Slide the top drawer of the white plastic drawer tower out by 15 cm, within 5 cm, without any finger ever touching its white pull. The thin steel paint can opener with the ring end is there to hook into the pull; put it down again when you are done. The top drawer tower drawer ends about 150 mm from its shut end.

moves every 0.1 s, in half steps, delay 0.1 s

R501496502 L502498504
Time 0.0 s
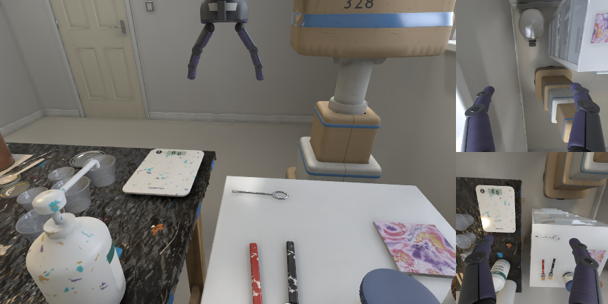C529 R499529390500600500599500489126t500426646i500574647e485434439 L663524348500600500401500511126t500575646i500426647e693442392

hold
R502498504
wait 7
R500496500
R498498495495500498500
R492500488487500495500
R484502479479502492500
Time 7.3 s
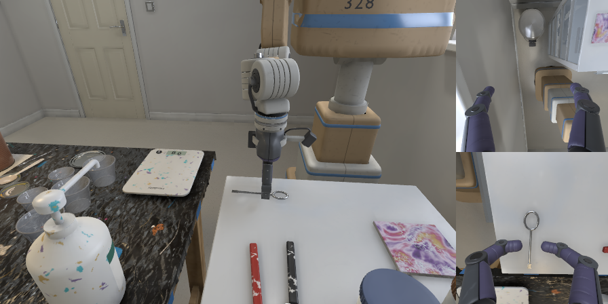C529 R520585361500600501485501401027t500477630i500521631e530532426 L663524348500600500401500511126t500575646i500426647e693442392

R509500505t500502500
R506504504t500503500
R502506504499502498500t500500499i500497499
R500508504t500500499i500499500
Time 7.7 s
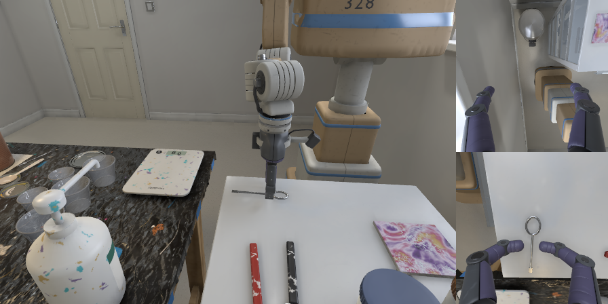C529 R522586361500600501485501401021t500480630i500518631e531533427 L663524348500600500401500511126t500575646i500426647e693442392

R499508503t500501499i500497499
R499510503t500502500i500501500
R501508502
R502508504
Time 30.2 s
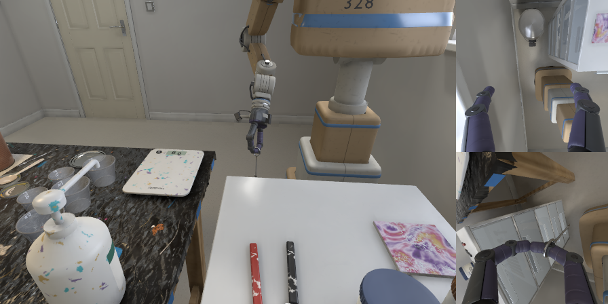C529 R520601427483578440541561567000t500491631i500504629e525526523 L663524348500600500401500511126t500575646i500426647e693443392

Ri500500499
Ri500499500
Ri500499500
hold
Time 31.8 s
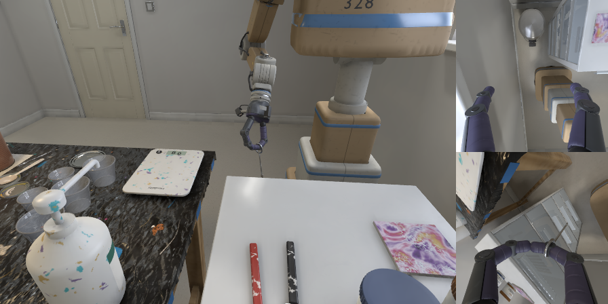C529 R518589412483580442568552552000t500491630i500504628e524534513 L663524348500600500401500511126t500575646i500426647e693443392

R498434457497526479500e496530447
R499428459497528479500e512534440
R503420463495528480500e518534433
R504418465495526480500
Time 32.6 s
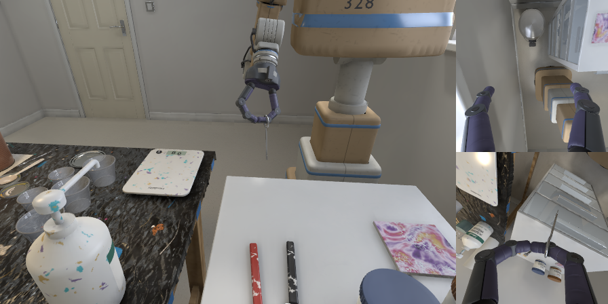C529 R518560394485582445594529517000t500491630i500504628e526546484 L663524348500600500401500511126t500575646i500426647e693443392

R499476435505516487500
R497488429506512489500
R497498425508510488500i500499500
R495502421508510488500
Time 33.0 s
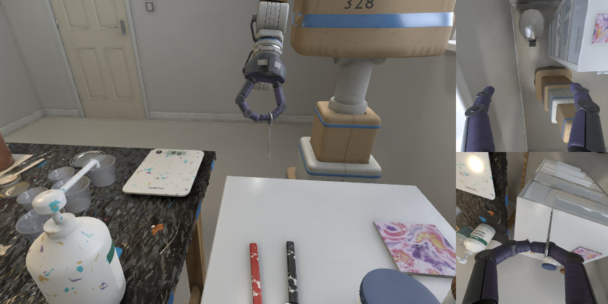C529 R517555380487586450598519506000t500491630i500504628e526547462 L663524348500600500401500511126t500575646i500426647e693443392

R495504419509512490500
R495506421509512490500t500503498
R495506421507510490500
R495506421507510490500
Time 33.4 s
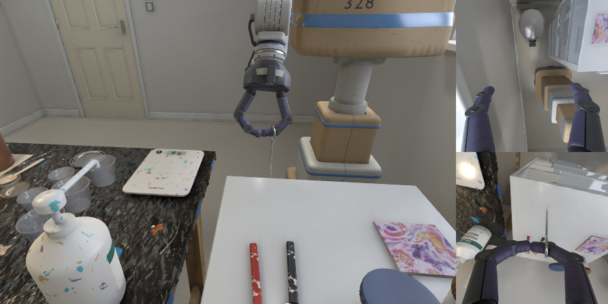C529 R517556362491590457600510499000t500491630i500504629e527542443 L663524348500600500401500511126t500575646i500426647e693442392

R494504428508510492500t500502499
R497504434508510492500
R496504447504508494500
R497502460503506497500
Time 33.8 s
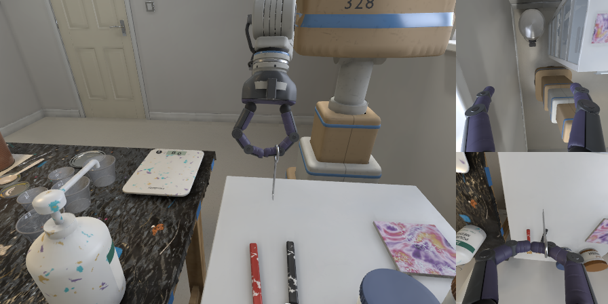C529 R516558346494593464600503492000t500491630i500504629e528533428 L663524348500600500401500511126t500575646i500426647e693442392

R498502475501504497500
R497500484501502497500
R499498494
R500498500
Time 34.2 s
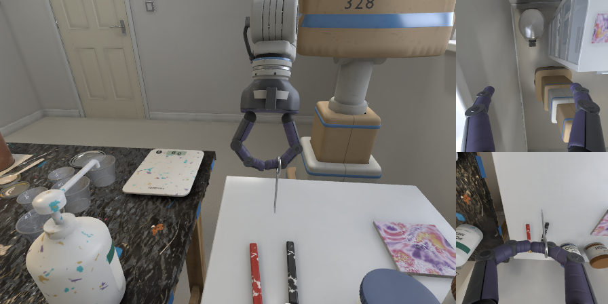C529 R515559339496594466599501489000t500491630i500504629e528528421 L663524348500600500401500511126t500575646i500426647e693442392

hold
hold
hold
hold
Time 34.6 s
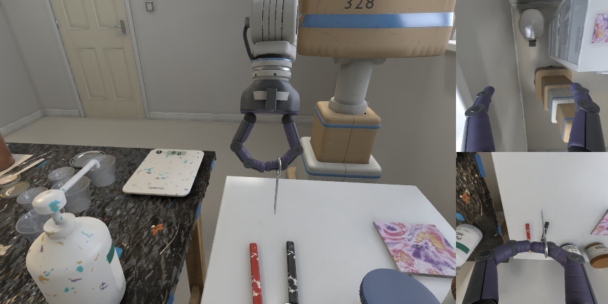C529 R515559338496594466599501489000t500491630i500504629e529528421 L663524348500600500401500511126t500575646i500426647e693442392

R500502504
R501508506
R501514508
R501520513
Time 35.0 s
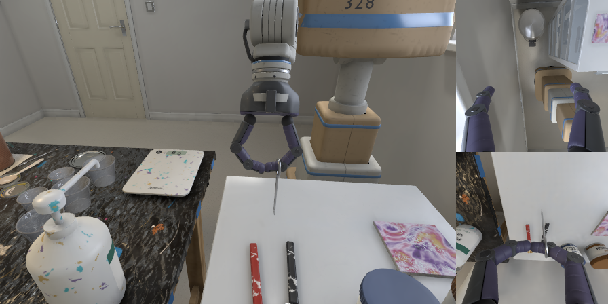C529 R515560339496594466599501489000t500491630i500504629e529528422 L663524348500600500401500511126t500575646i500426647e693442392

R502520525
R503516536503500501500
R504510544
R506506548504500498500
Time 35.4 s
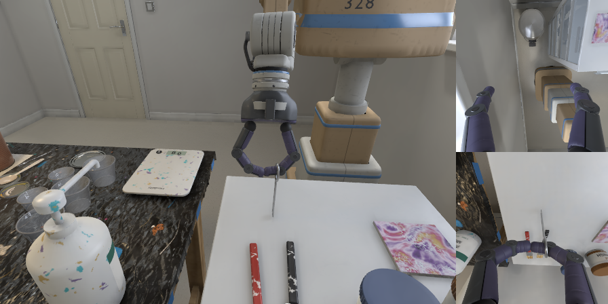C529 R516565343495594467599501489000t500491630i500504629e529532426 L663524348500600500401500511126t500575646i500426647e693442392

R505508550504500498500
R504512549506500499500
R505518546506500499500
R504522544508500499500
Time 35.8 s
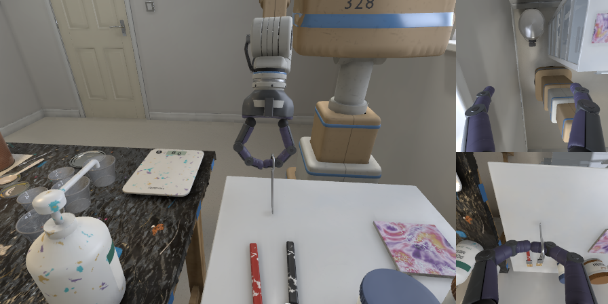C529 R517567353496595470599501489000t500491630i500504629e529537433 L663524348500600500401500511126t500575646i500426647e693442392

R504526544510500498500
R505528540510500498500
R506532537510500498500
R504534533511500500500
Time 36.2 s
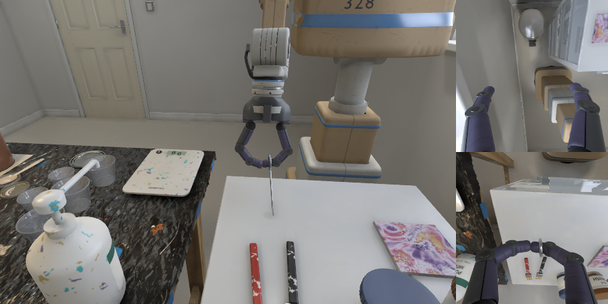C529 R518573362497597476599500489000t500491630i500504629e530541439 L663524348500600500401500511126t500575646i500426647e693442392

R502536530511500500500
R502536525510500498500
R503532521510500498500
R501526517508500499500
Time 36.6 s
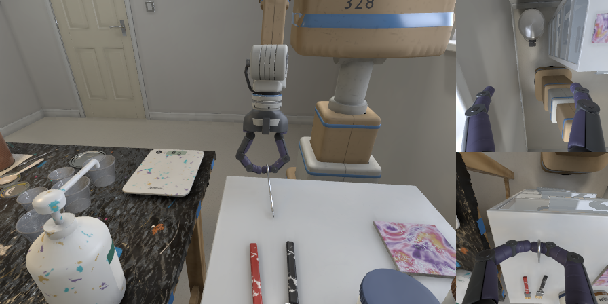C529 R519581369498599483599500489000t500491630i500504629e531543443 L663524348500600500401500511126t500575646i500426647e693442392

R500520511506500499500
R501510506
R502502504
Rt500501498
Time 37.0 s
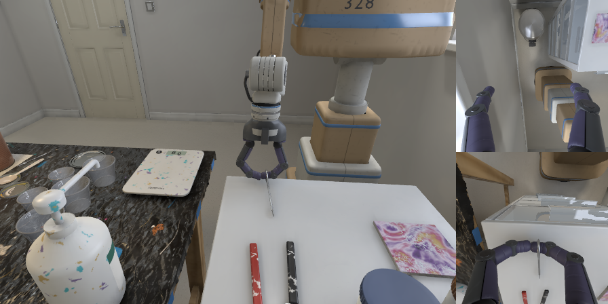C529 R519586371499599488599500489000t500491630i500504629e531543444 L663524348500600500401500511126t500575646i500426647e693442392

hold
hold
R501500502t500502499
R503504501
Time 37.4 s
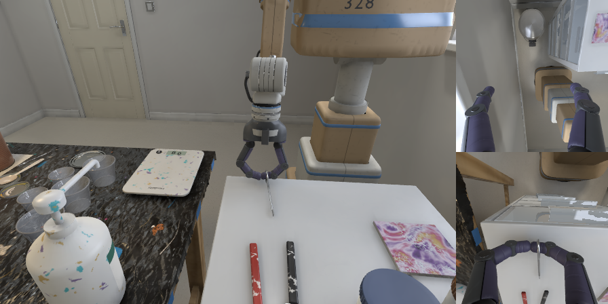C529 R519586371499599488599500489000t500491630i500504629e531543444 L663524348500600500401500511126t500575646i500426647e693442392

R512506501
R515504500
R517502499
R514500498
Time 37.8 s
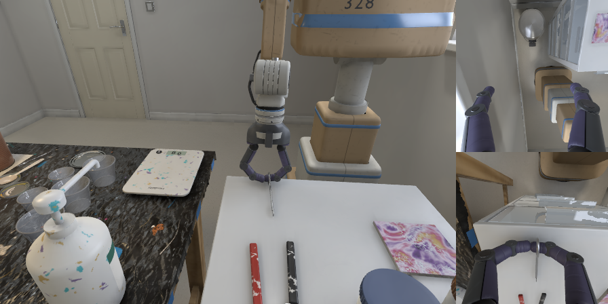C529 R521588371499599488599500489000t500491630i500504629e532543444 L663524348500600500401500511126t500575646i500426647e693442392

R509500500
R503498501
hold
hold
R501496502500502500500
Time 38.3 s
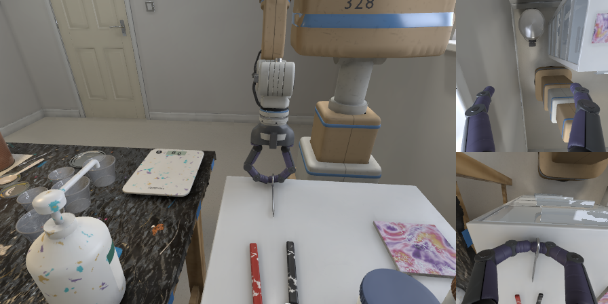C529 R523588370499599488599500489000t500491630i500504629e532543444 L663524348500600500401500511126t500575646i500426647e693442392

R501496502500504500500t500499499i500503501
R499498503500506500500t500495500i500508502
R499498503500508500500t500492500i500512502
R501498502500508500500
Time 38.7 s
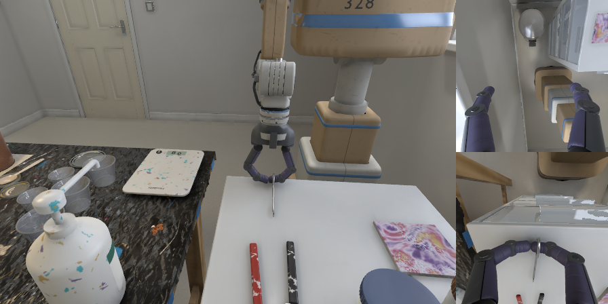C529 R523588370498599488599500486001t500489630i500507629e532543444 L663524348500600500401500511126t500575646i500426647e693442392

R503498501500506500500t500497500
R504498500500506500500
R507500501
R509500500500504500500i500501501
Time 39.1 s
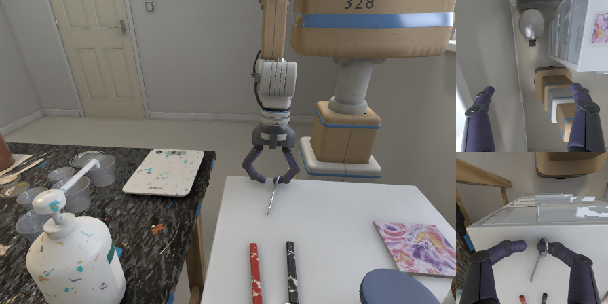C529 R524588370498599488598500481015t500483630i500516630e531543444 L663524348500600500401500511126t500575646i500426647e693442392

R509500500500504500500t500501500i500500501
R507502501500504500500
R504502500t500501500i500500501
Ri500501502
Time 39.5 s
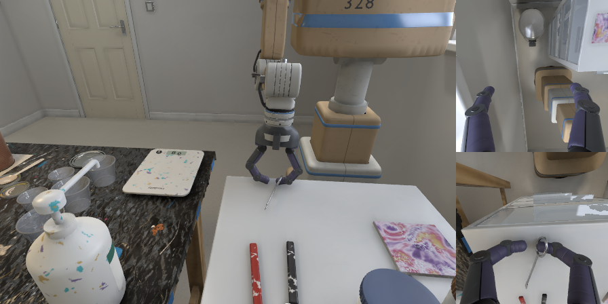C529 R525589370497599488598500478013t500484630i500514629e532543444 L663524348500600500401500511126t500575646i500426647e693442392

hold
R501500502i500503503
hold
R501500502500502500500i500504504
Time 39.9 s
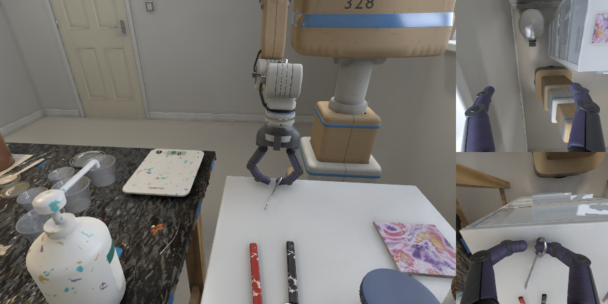C529 R526589370497599489598500478011t500485630i500512629e532543443 L663524348500600500401500511126t500575646i500426647e693442392

R503500501500506500500
R505500502500510500500i500505504
R507500501500512500500
R507500501500512500500
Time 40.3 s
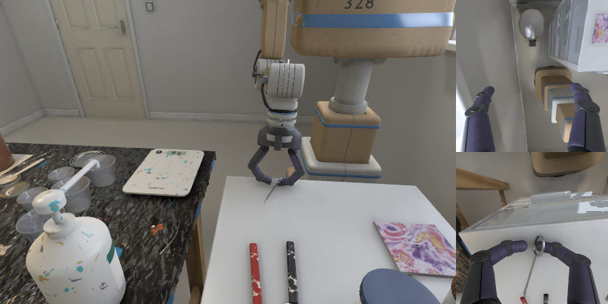C529 R527589370497599489596500473014t500485630i500515632e532543443 L663524348500600500401500511126t500575646i500426647e693443392

Ri500501500
Ri500500499
hold
Ri500499499
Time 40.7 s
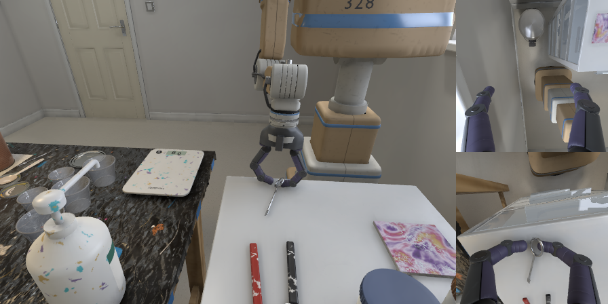C529 R527589370496599489595500469014t500485630i500516632e531543443 L663524348500600500401500511126t500575646i500426647e693442392

hold
Rt500505500i500494499
hold
hold
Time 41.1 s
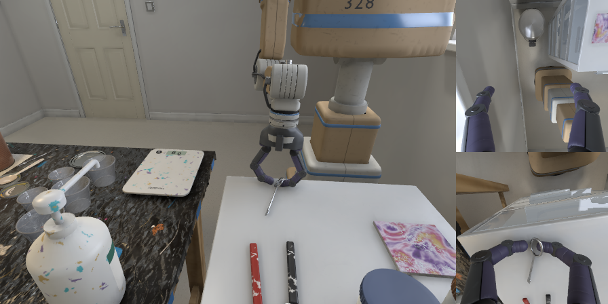C529 R527589370496599489595500469010t500487630i500513631e531543443 L663524348500600500401500511126t500575646i500426647e693442392

Rt500503500i500495500
Rt500503500i500495500
Rt500503500i500495500
R501498502t500504500i500496500
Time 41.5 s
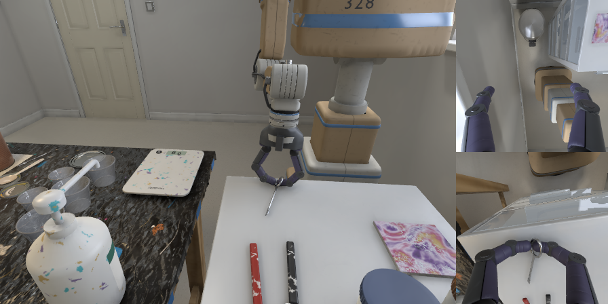C529 R527589370496599489595500469000t500491630i500507631e531543443 L663524348500600500401500511126t500575646i500426647e693442392

R501500502t500500499i500499499
Rt500502498i500496497
Rt500502497i500495496
Rt500503497i500495497
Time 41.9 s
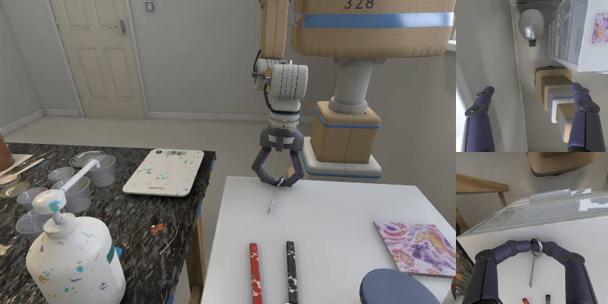C529 R527590370496599489595500469000t500491630i500507630e532543443 L663524348500600500401500511126t500575646i500426647e693442392

Rt500504498
R499498503
R499500503
hold
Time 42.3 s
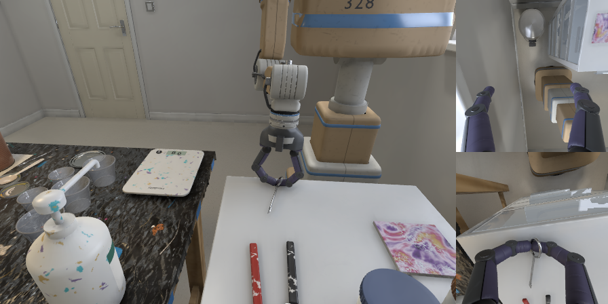C529 R527590370496599489595500469000t500491630i500507630e532543443 L663524348500600500401500511126t500575646i500426647e693442392

hold
hold
hold
R501492502t500506496i500490494
R501488502t500511493i500483489
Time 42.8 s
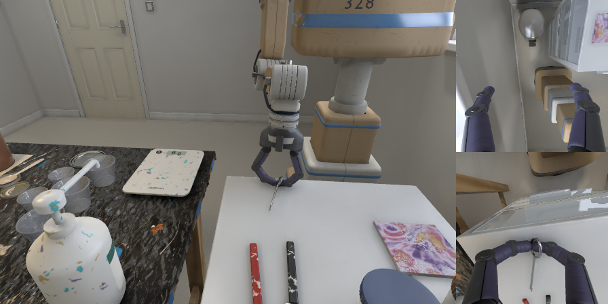C529 R527590370496599489595500469000t500491630i500507630e532543443 L663524348500600500401500511126t500575646i500426647e693442392

R498480501t500514490i500479485
R499476503
R499478503i500479484
R499484503500502500500
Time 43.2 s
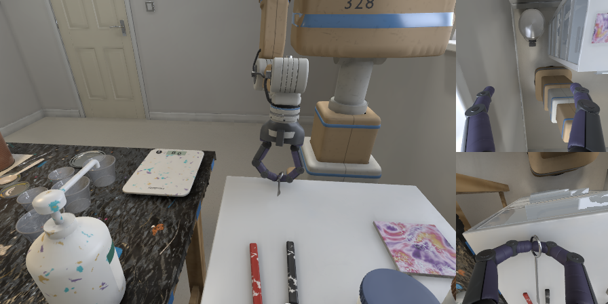C529 R527586370496599489595500469000t500492630i500506631e531542443 L663524348500600500401500511126t500575646i500426647e693442392

R500488500
hold
hold
R499498503
R499498503498498501500
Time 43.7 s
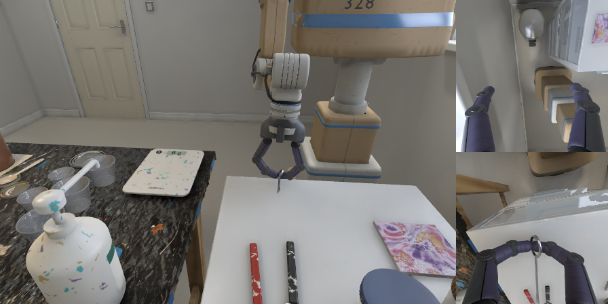C529 R527584369496599489595500468000t500492630i500506631e531542442 L663524348500600500401500511126t500575646i500426647e693442392

R496496506495496504500
R492496512492490508500
R485494520487482515500
R478490525482476523500
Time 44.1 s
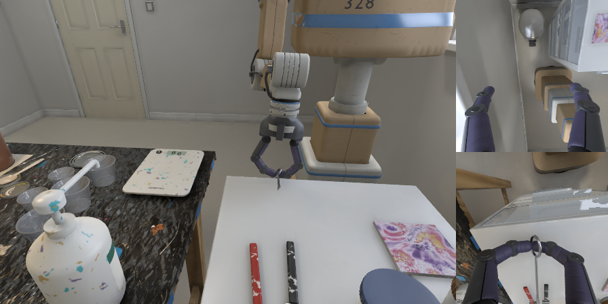C529 R526584371492598484596503473000t500492630i500506631e529543445 L663524348500600500401500511126t500575646i500426647e693442392

R473490532479470531500
R470490535478466538500
R470488535479464540500
R473490534481464541500
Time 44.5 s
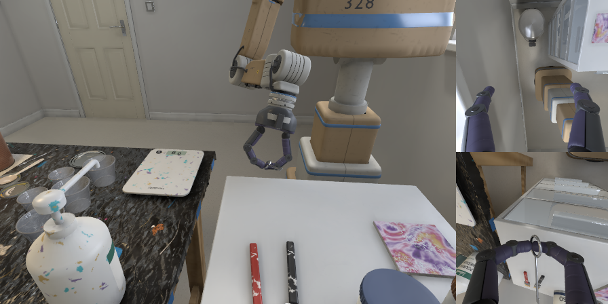C529 R520582377473590465596526494000t500492630i500506631e514544458 L663524348500600500401500511126t500575646i500426647e693442392

R475494533485468540500
R473498532488470538500
R473502532492472536500e430402426
R467506539496472541500e467420421
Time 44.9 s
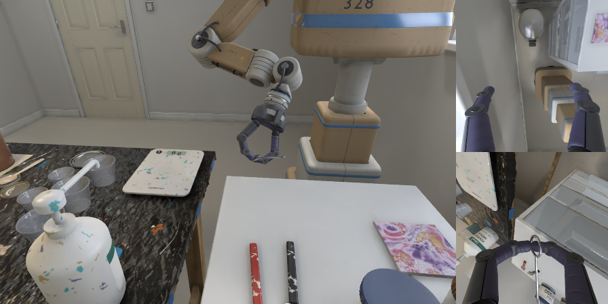C529 R513581383459575448583554512000t500492630i500506631e485524454 L663524348500600500401500511126t500575646i500426647e693443392

R463510540500472544500
R461512539501470548500
R462516532503472547500
R470520520505480541500
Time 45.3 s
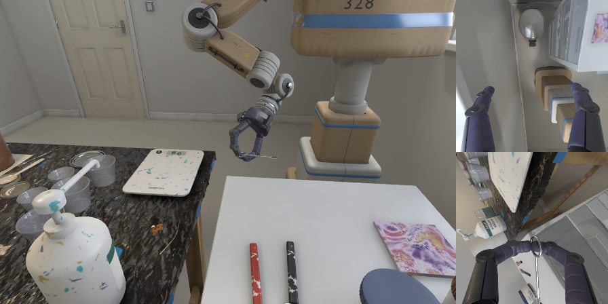C529 R505583392450559437557577527000t500492630i500506631e482510437 L663524348500600500401500511126t500575646i500426647e693442392

R479530512504484533500
R489538500503490523500
R494542492504494514500
R498542490503496507500
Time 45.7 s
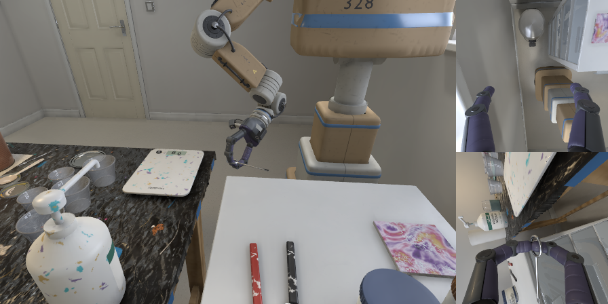C529 R500591394445550433536587535000t500492630i500506631e489514430 L663524348500600500401500511126t500575646i500426647e693442392

R500532489503498503500
R501522493503498503500
R501510497
R502502499
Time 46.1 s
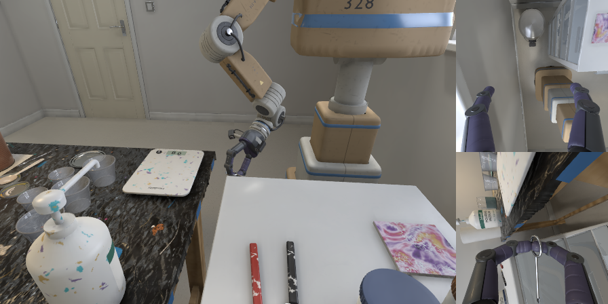C529 R500598392445549433532587537000t500492630i500506631e496516426 L663524348500600500401500511126t500575646i500426647e693442392

hold
hold
R511496500
R522494499
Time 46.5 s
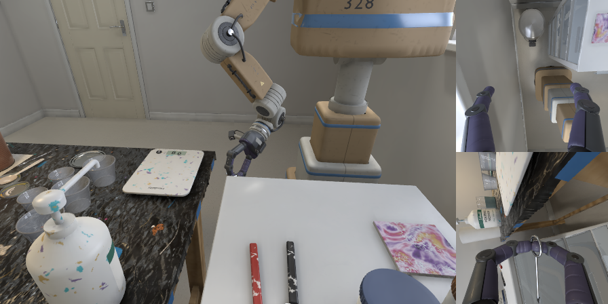C529 R501598391445550433533587537000t500492630i500506631e497517426 L663524348500600500401500511126t500575646i500426647e693442392

R532494494
R539494489
R538496487
R532496488
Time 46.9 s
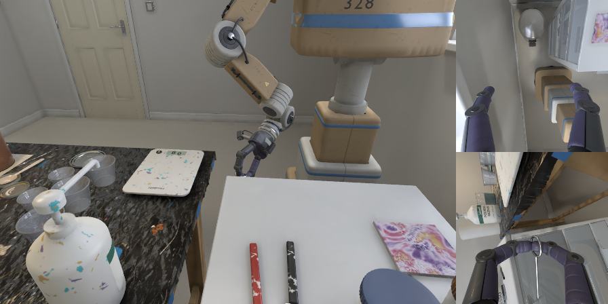C529 R507598390445550433533587537000t500492630i500506631e498519427 L663524348500600500401500511126t500575646i500426647e693442392

R525498491
R521498493
R514498498
hold
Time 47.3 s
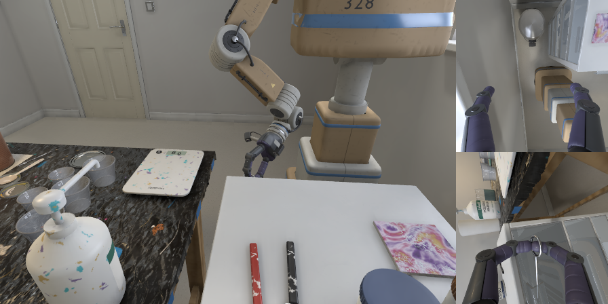C529 R512598387444549433533587537000t500492630i500506631e501522427 L663524348500600500401500511126t500575646i500426647e693443392

R508496508
R507496510
R508498512i500479482
R508498512
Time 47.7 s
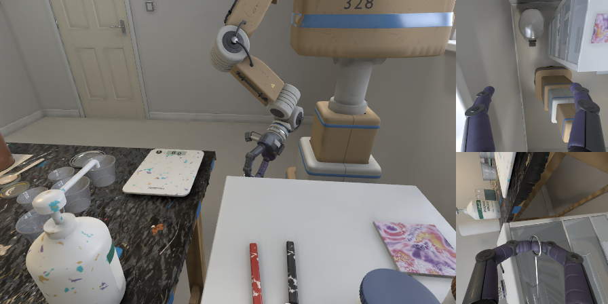C529 R512598388445549433533587537000t500492631i500505631e501522427 L663524348500600500401500511126t500575646i500426647e693442392

hold
hold
R506498513
R505498515
R505498515
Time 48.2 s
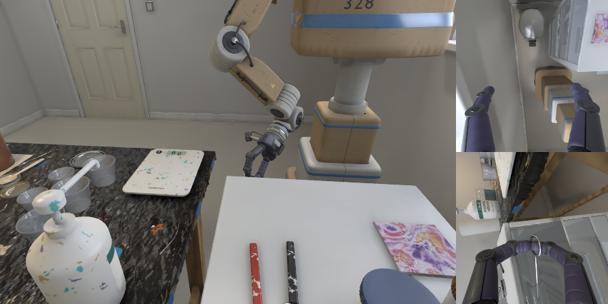C529 R512598388445549433533587537000t500492631i500505632e501522428 L663524348500600500401500511126t500575646i500426647e693442392

R503498516
hold
hold
hold
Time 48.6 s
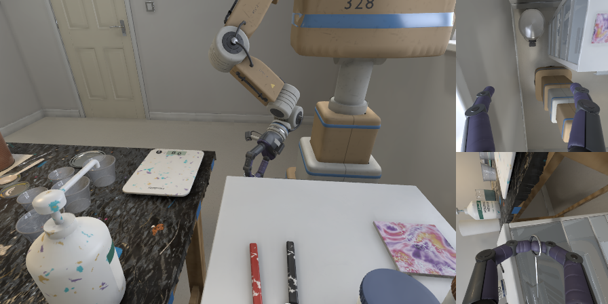C529 R512598389445549433533587537000t500492631i500505632e501522428 L663524348500600500401500511126t500575646i500426647e693442392

hold
R504498514
R504498518
R503498521
R503498521
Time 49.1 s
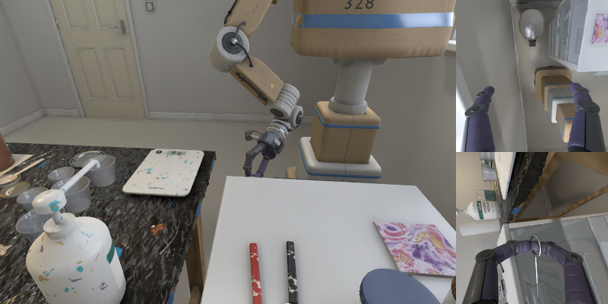C529 R512598390445549433533587537000t500492631i500505632e500523429 L663524348500600500401500511126t500575646i500426647e693442392

R505498520
R503498521
R503498523
R505498526
